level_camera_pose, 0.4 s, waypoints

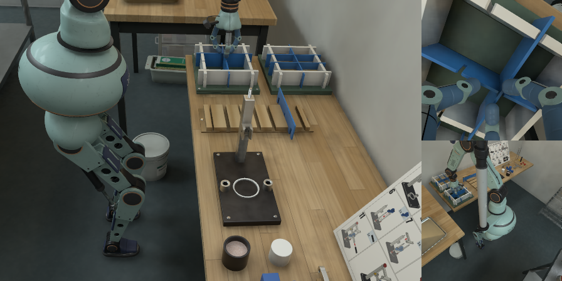R 101 688 1331, 1 100 -6, -7 6 100, 30, tips 0 -24 147, 19 12 146, -19 12 146. Base. Camera 1556, 4 64 77, 100 -7 0
R525672583501600494493506600030t500500500i500500500m500500500 B500500500

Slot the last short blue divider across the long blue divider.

R537668566499600495529505596033i503501501m498501501
